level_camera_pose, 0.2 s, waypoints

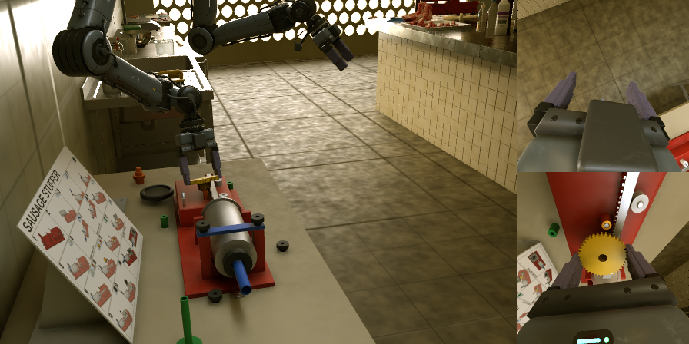R -167 522 1298, 16 94 -31, 89 0 45, 77. L 265 296 1679, 62 77 -15, -35 10 -93, 94. Base. Camera 643, -1 37 93, 100 4 0
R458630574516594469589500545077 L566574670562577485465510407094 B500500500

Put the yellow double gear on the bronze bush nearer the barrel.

R459630574516594469589500545065
